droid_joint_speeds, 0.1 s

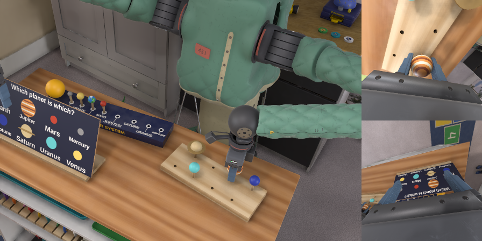R joints 125 47 -110 87 -67 98 -143, 816 -350 304, 0 0 -100, 0 -100 0, 110. L joints 121 61 -119 136 100 -79 -13, 530 247 58, 0 0 -100, -99 -13 0, 44. Torso joints 448. Camera 1276 412 985, -65 -31 -70, -47 88 5

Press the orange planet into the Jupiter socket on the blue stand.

[0.00, 0.00, 0.00, 0.00, 0.00, 0.00, 0.00, 0.00, 0.12, -0.03, 0.18, -0.05, 0.25, -0.16, -0.02, 0.69, 0.000]
